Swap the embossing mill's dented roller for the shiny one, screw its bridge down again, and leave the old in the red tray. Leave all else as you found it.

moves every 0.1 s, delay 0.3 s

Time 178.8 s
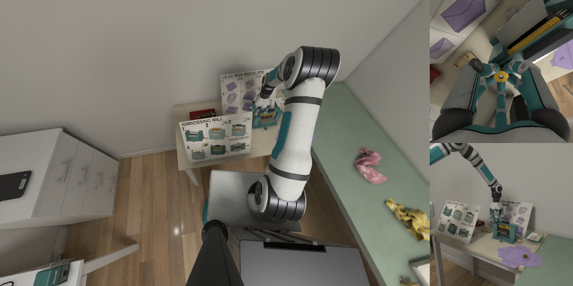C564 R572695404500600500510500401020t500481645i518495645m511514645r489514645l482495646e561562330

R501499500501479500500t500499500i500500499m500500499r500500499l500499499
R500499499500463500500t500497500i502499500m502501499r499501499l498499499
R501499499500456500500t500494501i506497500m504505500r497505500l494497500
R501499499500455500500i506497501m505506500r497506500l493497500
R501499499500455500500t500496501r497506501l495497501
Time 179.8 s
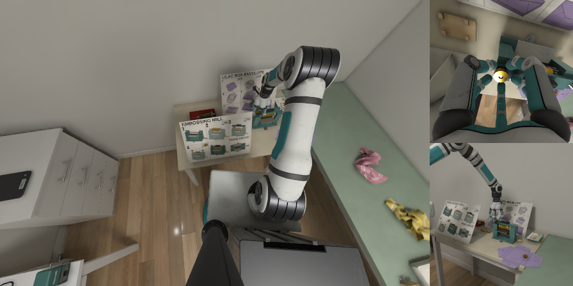C564 R572694404500600500590500457039t500473646i526492646m517523646r484523646l474491647e560562330

R500499499500473500500t500505500i496501500m497496500r502496500l505502500
R500499499500490500500t500508500i492502500m495493500r504494500
R500499499500497500500t500504500i496501500m497496500r506492500l505502500
Rt500504500i495501500m497496500r503496500l505502500
Rt500504500i496501500m497496500r503496500l505502500
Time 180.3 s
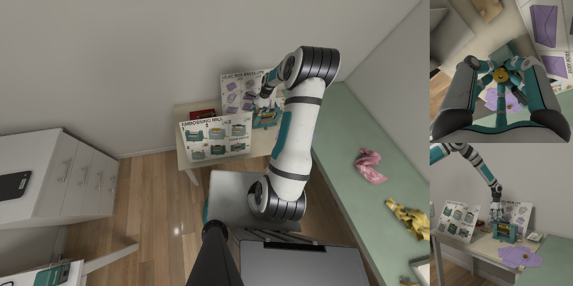C564 R572695404500600500597500522035t500475646i524492646m516521647r484521646l476492647e560562330

R501499499500504501500t500507496i490503494m493491494r506492494l510503494
R501499499500520501500t500513493i482506489m489485489r511484489l518505489
R501499499500537500500t500514491i480507487m488484487r513482486l520506486
R501498499500545499500t500515491i479508486m487484487r513481485l521506486
R500498499500546500500t500517490i477509484m486482485r515479484l524506484
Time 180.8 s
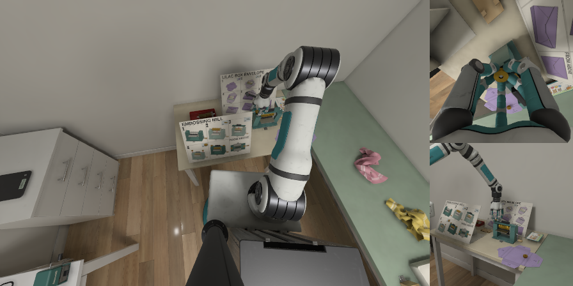C564 R572695404500600500598500518022t500481646i518494646m511515646r489516646l481495646e561562330

R500497499501546500500t500519488i474510481m484480483r516477481l526506482
R501497499501546500500t500519488i473511480m483479481r517476480l527506481
R501497500500545500500l527505481
R501497500500545500500
R500497500500546500500t500517490i477511484m484482485r515479483l525504484
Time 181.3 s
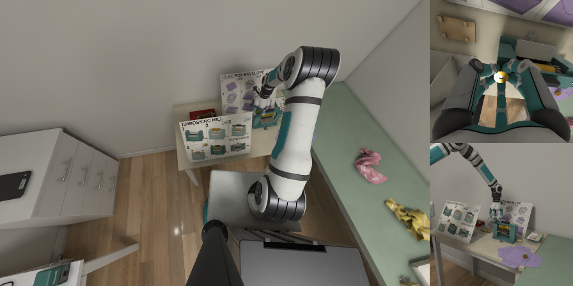C564 R572695404500600500579500438020t500482645i517493645m511514645r489515645l482496645e560562330

R500497500500543500500t500519488i474512481m482480482r516476480l528504481
R501497500500527500500l528502481
Ri474513480r513474480l529500481
Rm478483482l529498482
hold
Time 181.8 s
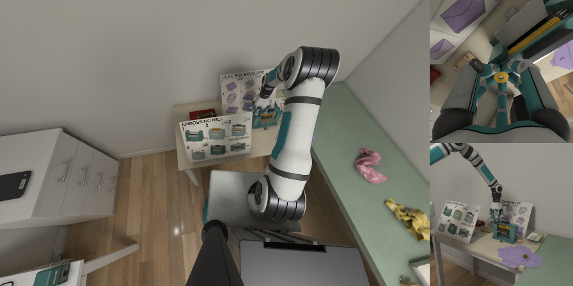C564 R572695404500600500510500401020t500482645i517493645m513512645r492516645l482499645e561563330

Rt500515491i480510486m482487487r510480486l522502487
R501496500t500505497i493503496m494495496r503493496l508499496
Rt500499500i500499500m501500500r501500500l499500500
Ri500499500r500501500
Rt500499500i500499500m500500499
Ri501499500m500500499r500499499l500499500
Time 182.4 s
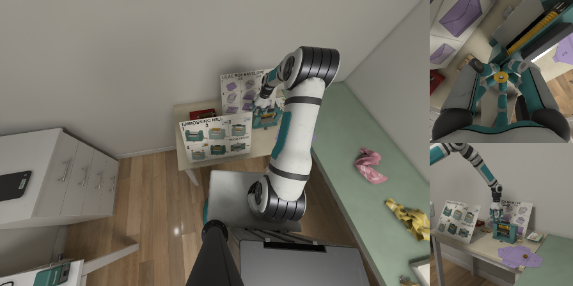C564 R572695404500600500507500400022t500481645i518494645m514512645r492517645l481499645e561563330

R500497499t500497500i503499500m501502500r499501499l499498500
R500489499t500494500i506498500m503507500r495503499l495496499
R502480498500499500500t500494501i506499501m502509501r493504500l494494500
R511479494500492500500t500495501i505499501m501507501r494503501l495495501
R522483491500484500500i503500501l498497501
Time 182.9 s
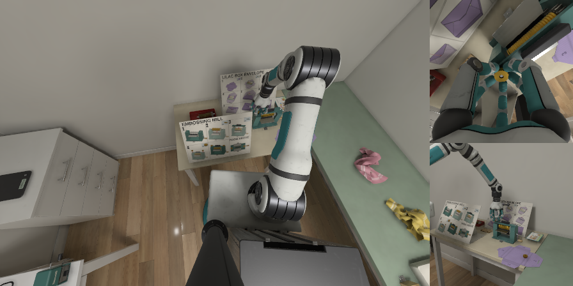C564 R572694404500600500507500400027t500479645i520492645m516514645r490520646l478498646e561562330

R536491487500474500500
R546499485500466500500l500499500
R550505484500462500500i501500500
R551509485500461500500
R551513487500461500500
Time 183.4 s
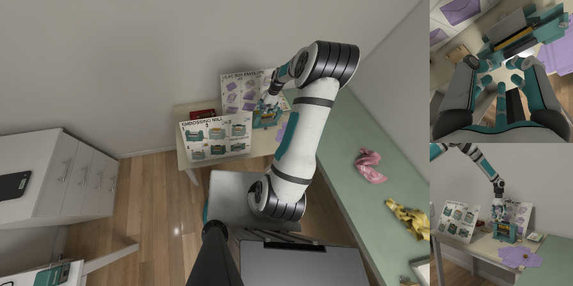C564 R584686400500600500537500407039t500473646i526491646m517522646r484523646l473492646e564557325

R551517488500461500500
R550520489500460499500
R550520490500460499500
R550520490500461500500
R550520490500461500500
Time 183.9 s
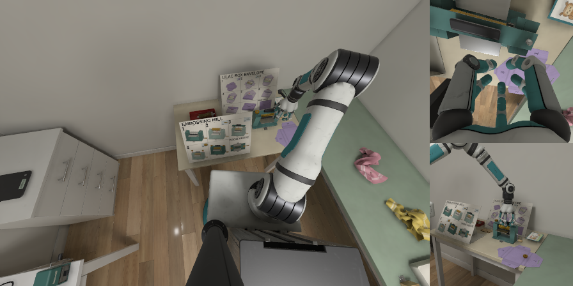C564 R612693394499600500590501456039t500473646i526491646m517522646r484523646l474492646e578562324

R550520491501461499500
R550520491501461499500
R550520490500461499500
R548520490500462499500
R542517491500466500500
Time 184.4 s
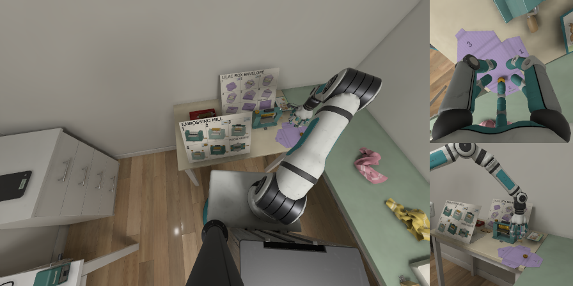C564 R639705389499600500596501528039t500473646i526491646m517522646r484523646l474492646e593575325

R534514493500472500500
R523509495501481499500
R513505497501489499500
R505501498500495499500
hold
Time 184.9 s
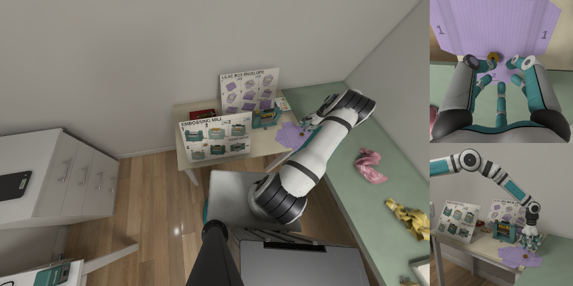C564 R662715385499600499562501579039t500473646i526491646m517522646r484523646l474492646e606592324

hold
hold
hold
R498498500
R497497500
hold
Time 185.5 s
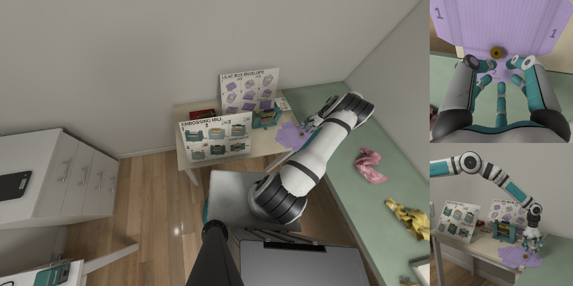C564 R665716384500600500556500583039t500473646i526491646m517522646r484523646l474492646e607595323

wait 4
R499499499
hold
hold
R495502495
R490506491
R487511488
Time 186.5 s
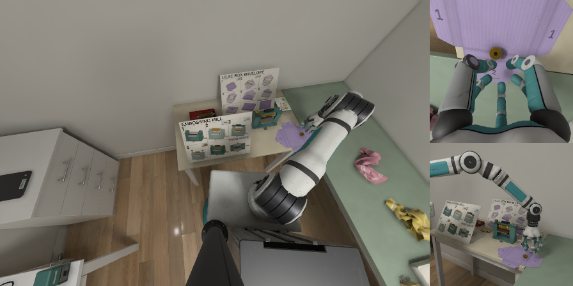C564 R664715385500600500556500583039t500473646i526491646m517522646r484523646l474492646e607594323

R487514487
R491517491
R496517496
R499514498
R499509499
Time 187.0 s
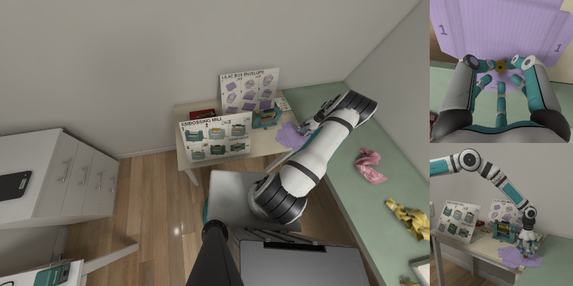C564 R659721380500600500556500583039t500473646i526491646m517522646r484523646l474492646e607592323

R499503499
R499500499
Rt500501500i499501500m499500500r500499500
Rt500504500i496502500m497497500r502496500l504501500
Rt500508500i492503500m495494500r504494500l507502500
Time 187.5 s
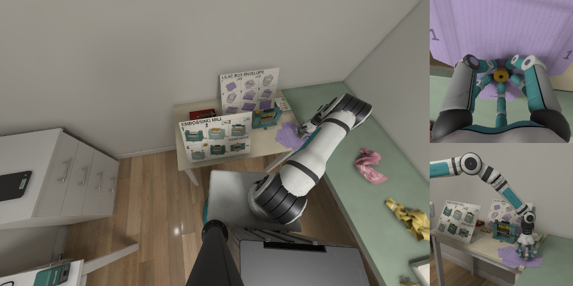C564 R659727379500600500556500583039t500473646i526491646m517522646r484523646l474492646e607596324

Rt500504500i496501500m494492500r506492500l509503500
Rt500504500i495501500m497497500r503496500l504501500
Rt500504500i496501500m497497500r503496500l504501500
Rt500503499i495502498m497496498r503497498l504501498
Rt500509495i488504493m492489493r508489493l512504493
Rt500514492i481506488m488483487r512483487l519507488
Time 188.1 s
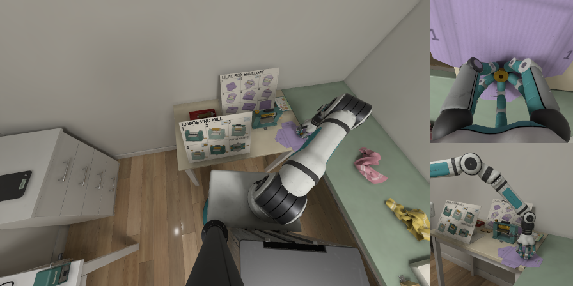C564 R659727379500600500556500583026t500479647i520493647m512517647r488516647l480494647e607596324

Rt500510494i487504492m492488491r508488491l513505492
Rt500509495i488504493r508488492
Rm493489493r507489493
hold
hold
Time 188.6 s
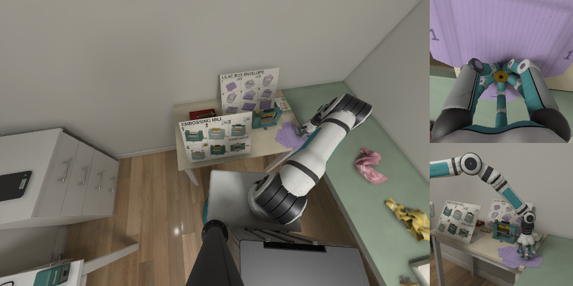C564 R659727379500600500556500583022t500480646i517494645m511515645r489515645l482494645e607596324

R499488499500499500500
R497478501500497500500
R489470508501487500500
R479469514500476500500
R472469519500467500500t500511494i488505492m492488492r507487492l513505492
R468471522500463500500t500512493i485506491m491486491r508486491l515506491
R468471523500462500500t500514492i483507490m490484489r510484489l517507489
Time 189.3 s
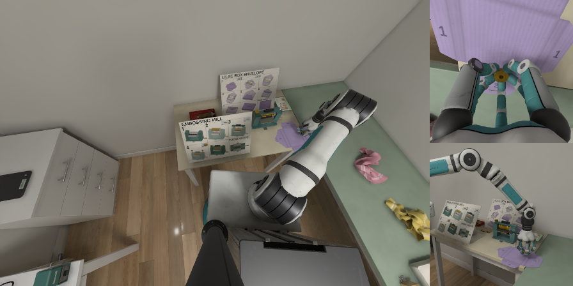C564 R658721380500600500552500585022t500480646i517494645m511515645r489515645l482494645e605590323

R468472523500461500500i483507490m489483489r510483489l518507489
R468472523500461500500
R468473522500461500500r510483488
R467474522500461501500
R467475522499462501500
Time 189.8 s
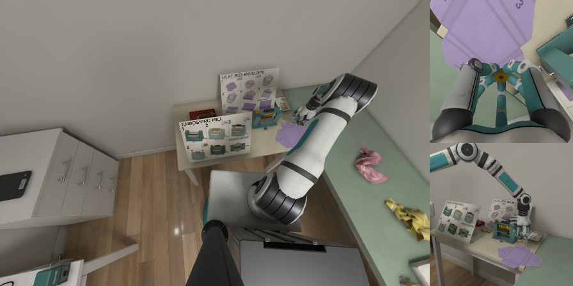C564 R643705392500600500490500599021t500481645i517494645m511515645r489515645l483494645e595579326

R467476522500462500500
R468478521500462500500
R473485517500468500500
R480494514500476500500
R488503507500486501500
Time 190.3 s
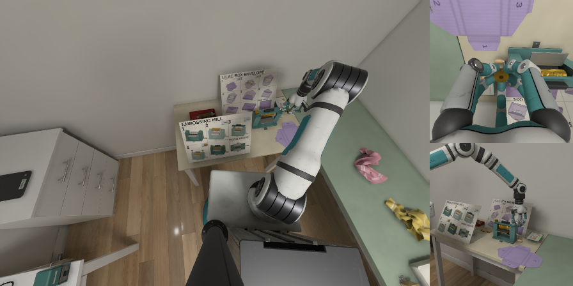C564 R623690406500600500420500561021t500481645i517495645m510515645r489515645l483494645e584572329

R495507502t500512494i486505492m492485491r508485491l514506492
R499505500501499500500t500510495i489504494m494488493r506488493l511506494
hold
hold
Rl512505493
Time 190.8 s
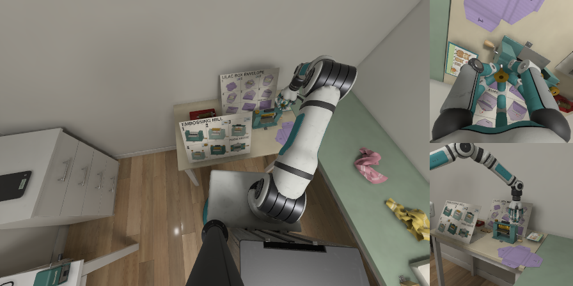C564 R614689412500600499404500526021t500481645i517494645m511515645r489515645l483494645e579573332

hold
hold
R501500498
hold
hold
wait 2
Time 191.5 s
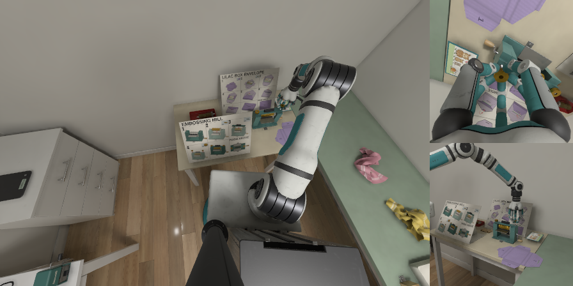C564 R614689412500600500404500526022t500480646i517494645m511515645r489515645l482494645e579573332

hold
Ri490505494r505487493
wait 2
R500502499
R500505499
R500506499
R500505499
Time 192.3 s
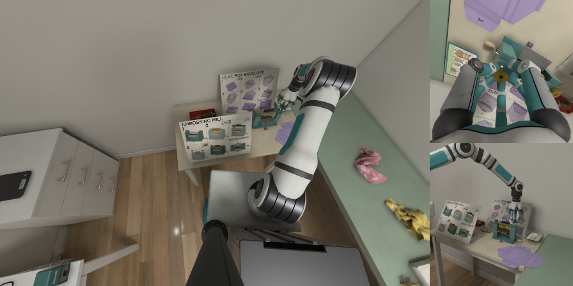C564 R614690412500600500404500526022t500480646i518494645m511515645r489515645l482494645e580573332

R500505499
R500505499
hold
R500500499
Rm494487492
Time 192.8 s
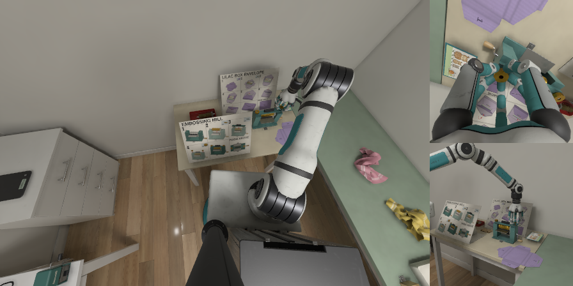C564 R614693412500600500404500526022t500480646i518494645m511515645r489515645l482494645e580575333

Rt500511494i489505494m493486492r506487492l512506493
R500500499500503500500t500514492i485506492m491484490r508484490l515507491
R500500499500521500500t500515491i483506490m490482488r510482488l517508489
R500500499500540500500
R500500499500549500500
R500499499500551500500r508482489l518506490
R500499499500551500500
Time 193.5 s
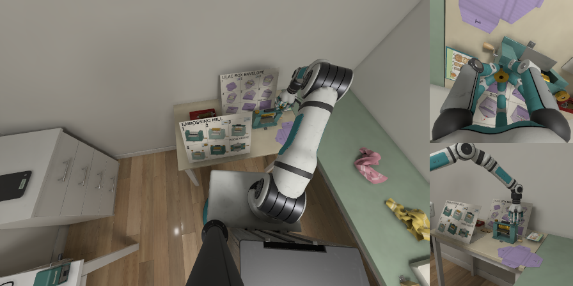C564 R614694412500600500408500539022t500481645i517494645m511515645r489515645l482495645e580576333

R500500499500551500500i484508491m488483488
R500500499500551500500
R500500499500551500500
R500500499501551500500
R500500499501551500500
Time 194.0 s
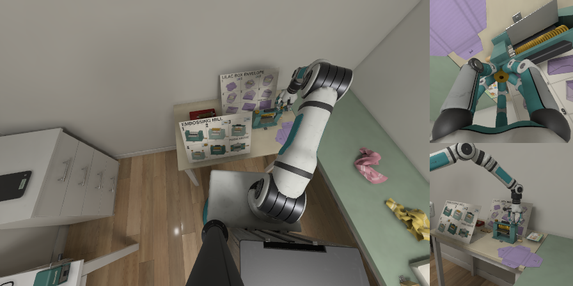C564 R614694412500600500478500598021t500481645i517494645m512515645r490516645l483495645e580576333

R500500499500551500500
R500500499500550500500i485508490r508481488l518505489
R500500499500550500500
R500500499500551500500
R500500499500551500500
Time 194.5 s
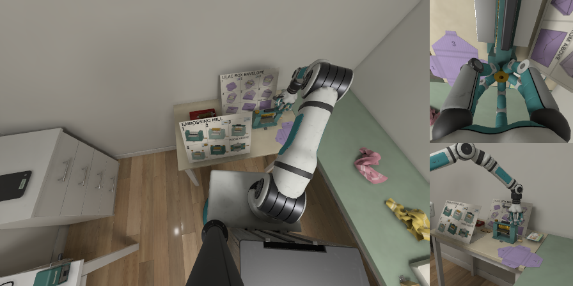C564 R614694412500600500568500573021t500481645i517494645m511515645r490515645l482495645e580576333

R500500499501551500500
R500500499501551500500
R500500499500551500500
R500500499500551500500
R500500499500551500500
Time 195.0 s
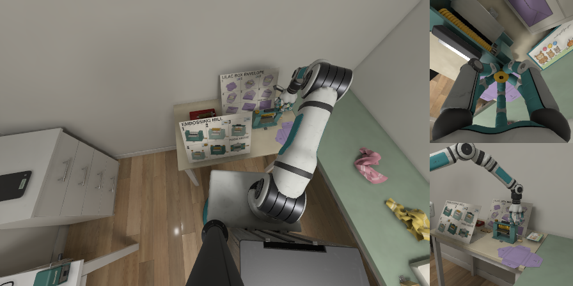C564 R614694412500600500600500496021t500481645i517495645m510515645r489515645l483494645e580576333

R500499499500551500500i485507491m490482488l518507489
R500499499500550500500
R500500499500550500500
R500500499500548500500t500511494i488505494m492486492r507486492l514505492
R500500499500530500500t500504498i496502498m497495497r502495497l505502497
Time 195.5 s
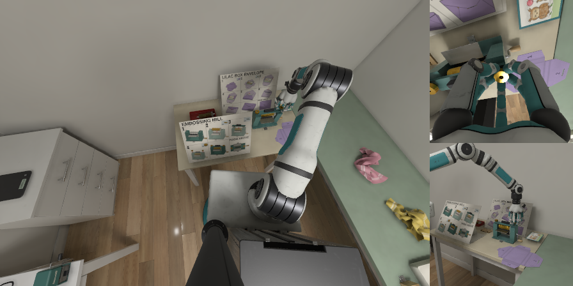C564 R614694412500600500545500411021t500481645i517495645m511515645r489515645l483494645e580576333

R500499499500511499500t500499500i501500500m500501500r499500500l500499500
Rr499500500l499500500
R500498499500495500500t500499500m500501500
R500498499500477500500i501500500r499500500l499500500
R500498499500458500500t500497500i503499500m502502500r498502500l498499500
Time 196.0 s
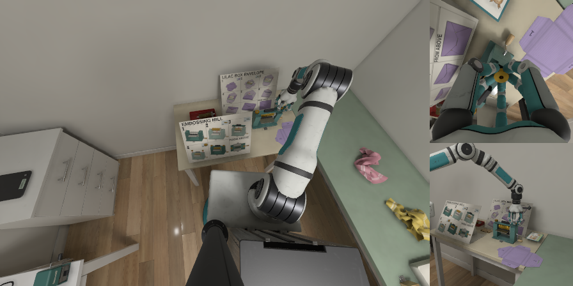C564 R614694412500600500482500402024t500480645i518494646m511516646r489516646l481494645e580576333

R500498499500449500500t500494500i506498500m505504500r496506500l494498500
R500499499500448501500i506498500m505505500l493498500
R500499499500448501500t500496501i505498501l495498501
R500499499501448500500
R500499499501448500500
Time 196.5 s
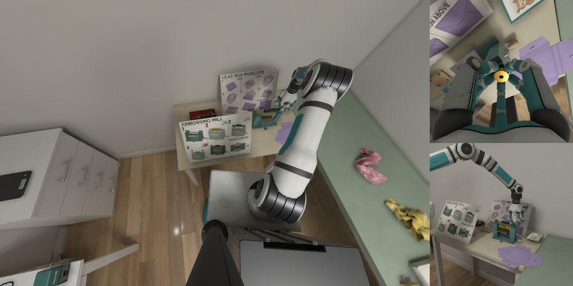C564 R614693412501600500534500406030t500476646i521494646m513519646r486518646l478493646e580576333

R500499498500448500500
R500499499500448500500
R500499499500448500500
R500499499500448500500
R500499499500448500500
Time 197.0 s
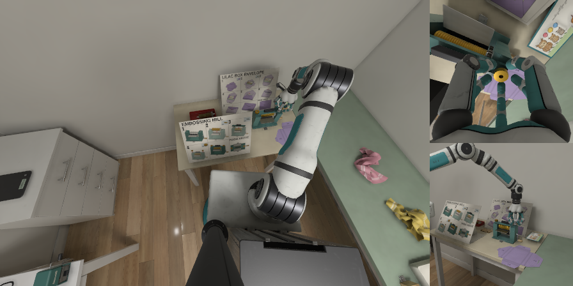C564 R614693412500600500597500477040t500472647i526492646m517523646r484522646l473491647e580575333

R500499499500448500500
R500499499500448500500
R499499499500448500500
R499499499500448500500
R500499499500448500500
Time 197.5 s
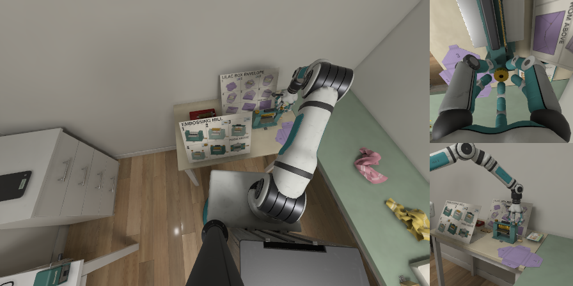C564 R614693412500600500573500568040t500472647i526492646m517523646r484522646l473491647e580576333

R500499499500448500500
R500499499500448500500
R500499499500447500500
R500499499500448500500
R500499499500448500500
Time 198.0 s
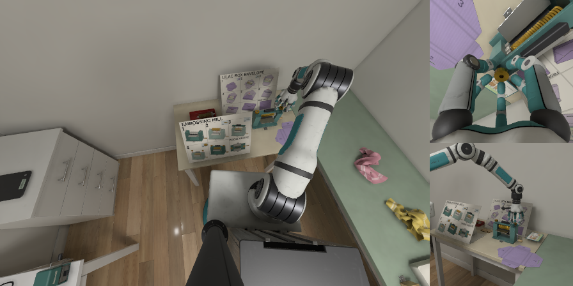C564 R614693412500600500493500600040t500472647i526492646m517523646r484522646l473491647e580576333

R500499499500448500500
R499499499500448500500
R499499499501448500500
R500499498501448500500
R500499498500448500500
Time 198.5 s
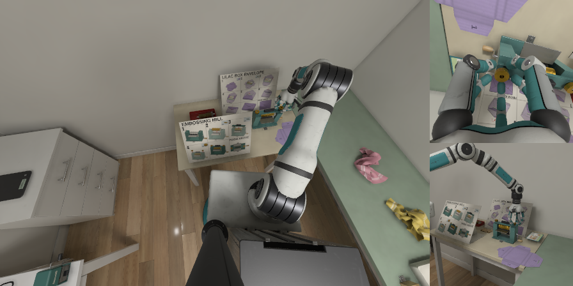C564 R614693412500600499408500540040t500472647i526492646m517523646r484522646l473491647e580576333

R500499499500448500500
R500499499500448500500
R500499499500461500500t500504500i497501500m498498501r502498501l504501500
R500499499500482500500t500507500i493502500m496495501r504495501l507503500
R500499499501495500500t500505500i495501500m494492500r506492500l505502500
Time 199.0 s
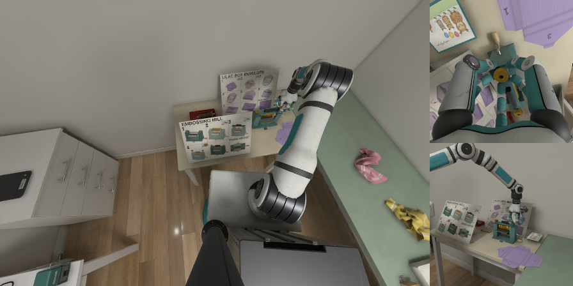C564 R614694412500600500416500445040t500472647i526492646m517523646r484522646l473491647e580576333

Rt500505500i495501500m497495500r503495500l505502500
Rt500505500i495502500m497495500r503495500l505502500
Rt500504498i494502497m497495497r504495497l507502497
Rt500508495i488504493m492490492r508489492l513504492
R500499499500514500500t500509494i486504491m491488490r509487490l515505490
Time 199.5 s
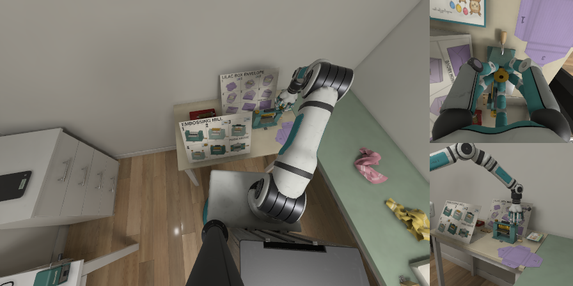C564 R614694412500600500442500419026t500478647i521493647m512517647r488517647l479493647e580575333

R500498499500535500500m491489492
R500498499500547500500r508489492l514504492
R500497499500550500500t500509495i487504492r508488492l515504492
R500497499500551500500t500510494i485505491m489488491r510486490l517505490
R500498499500552500500t500512494i482506490m487486490r511484489l519506489
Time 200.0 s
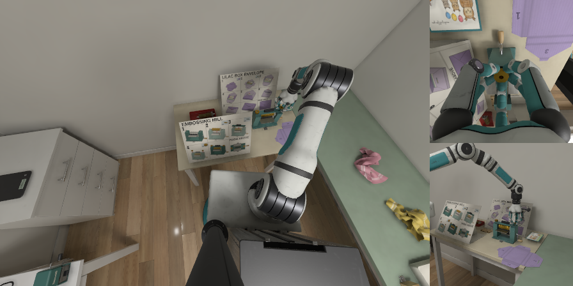C564 R614694412500600500429500429021t500482645i518494645m512515645r489515646l481494646e580576333

R500497499500552500500t500512493i481506489m487485488r511483488l520506488
R500497499500551500500
R500498499500551500500
R500497499500551500500
R500497499500551500500
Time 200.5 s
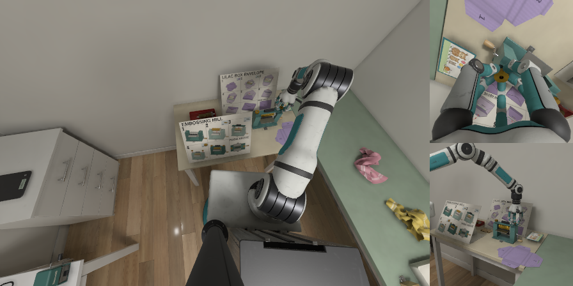C564 R614694412500600500404500527021t500482645i518495645m512515645r489515646l482494646e580576333

R500498499500551500500
R500497499500551500500
R500497499500552500500
R500498499500552500500m486486488
R500497499500551500500
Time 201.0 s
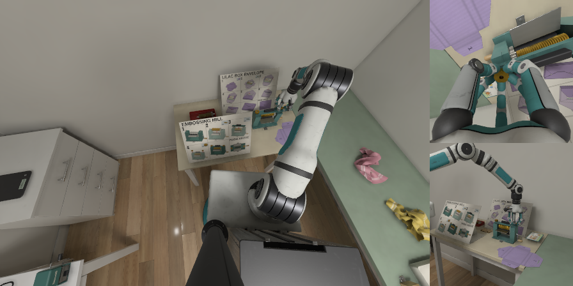C564 R614694412500600500467500594021t500482645i518495645m512514645r489515646l482494646e580576333

R500497499500551500500
R501498499500551500500
R501497499501551500500
R500497499501551500500
R500497499500552500500
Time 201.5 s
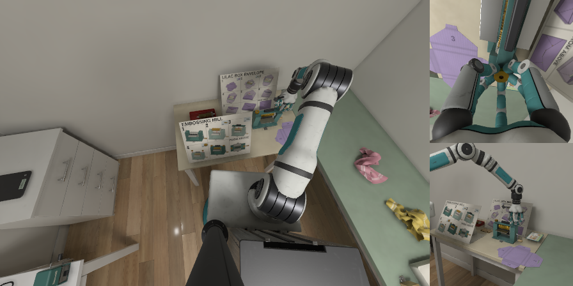C564 R614694412500600499560501580021t500482645i518495645m511515645r489515646l482494646e580576333

R500497499500552500500
R500497499500551500500
R500497499500551500500i481504488m486487489
R500497499500551499500
R500497499500551499500
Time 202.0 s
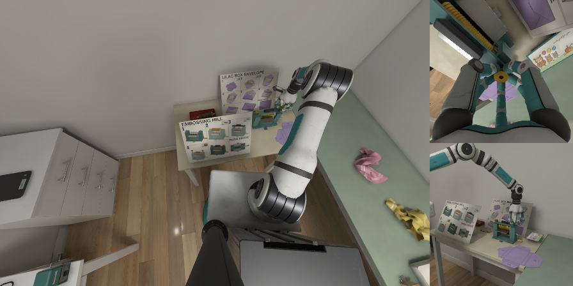C564 R614694412500600500600500495021t500482645i517495645m511515645r489515645l482494646e580576333

R500497499500551500500
R500497499501551500500
R500497499500552500500
R500497499500551500500i482504489m487487490r512485489l519506488
R500497499500538500500t500506497i491502495m494494495r506492495l510503495
